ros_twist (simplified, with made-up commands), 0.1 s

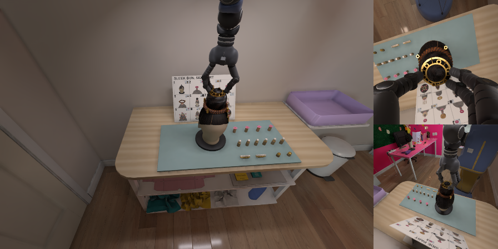R 761 -4 342, 0 1 -100, 9 100 1, 53, tips 0 -39 176, 15 39 178, -15 34 178. Base. Camera 137 13 658, 74 15 -66, 20 -98 0

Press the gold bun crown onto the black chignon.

twist: {linear: {x: -0.001, y: 0.001, z: -0.014}, angular: {x: 0.00, y: 0.00, z: 0.00}}
gripper: {position: 0.038}
thumb: {thumb_x: 0.000, thumb_y: 0.000, thumb_z: 0.000}
index: {index_x: 0.000, index_y: 0.000, index_z: 0.000}
middle: {middle_x: 0.000, middle_y: 0.000, middle_z: 0.000}
cmd_vel: {linear: {x: 0.000, y: 0.000}, angular: {z: 0.00}}
